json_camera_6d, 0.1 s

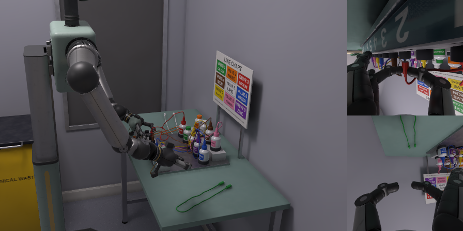R 49 187 1541, 74 28 62, -53 -34 78, 24, tips 0 -22 129, 23 99 132, 0 20 131, -23 102 129. L -117 100 2097, 81 53 -27, 52 -42 74, 6, tips 0 13 128, 23 -78 145, 0 -11 131, -23 -78 145. Base. Camera 993, 3 -92 -39
{"right": {"position": [0.049, 0.187, 1.541], "rotation": [-0.425, 0.899, 0.103, -0.525, -0.337, 0.781], "gripper": 0.024, "thumb": [0.000, -0.022, 0.129], "index": [0.023, 0.099, 0.132], "middle": [0.000, 0.020, 0.131], "ring": [-0.023, 0.102, 0.129]}, "left": {"position": [-0.117, 0.100, 2.097], "rotation": [-0.281, 0.736, 0.615, 0.522, -0.420, 0.742], "gripper": 0.006, "thumb": [0.000, 0.013, 0.128], "index": [0.023, -0.078, 0.145], "middle": [0.000, -0.011, 0.131], "ring": [-0.023, -0.078, 0.145]}, "base": [0.000, 0.000, 0.000]}

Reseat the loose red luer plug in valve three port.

{"right": {"position": [0.049, 0.187, 1.541], "rotation": [-0.425, 0.899, 0.103, -0.525, -0.337, 0.781], "gripper": 0.024, "thumb": [0.000, -0.021, 0.129], "index": [0.023, 0.103, 0.128], "middle": [0.000, 0.020, 0.131], "ring": [-0.023, 0.102, 0.130]}, "left": {"position": [-0.122, 0.101, 2.101], "rotation": [-0.286, 0.733, 0.617, 0.522, -0.420, 0.742], "gripper": 0.000, "thumb": [0.000, -0.003, 0.118], "index": [0.023, -0.077, 0.145], "middle": [0.000, 0.016, 0.110], "ring": [-0.023, -0.078, 0.145]}, "base": [0.000, 0.000, 0.000]}
